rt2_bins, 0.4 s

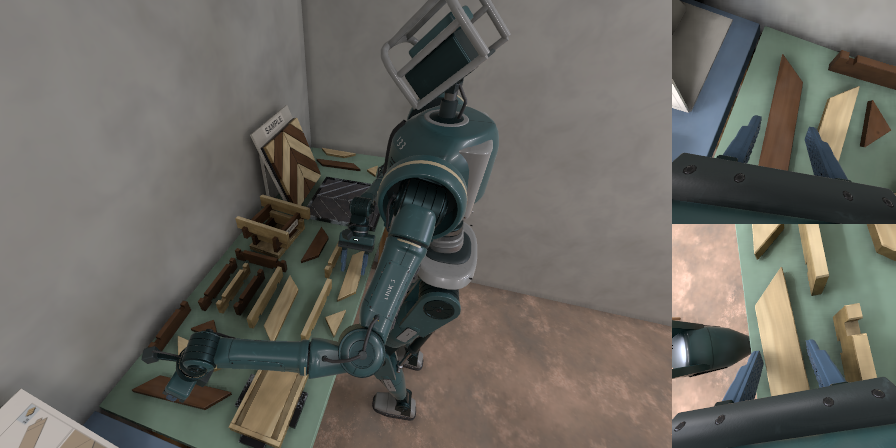R 225 84 27, -2 48 -88, 100 3 0, 56. L 501 579 75, 53 4 -85, 8 -100 0, 57. Base. Camera 41 801 837, 24 -73 -64, -95 -31 -2

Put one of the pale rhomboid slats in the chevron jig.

0 128 128 128 129 129 128 165 128 128 128 128 128 128 124 128 128 128
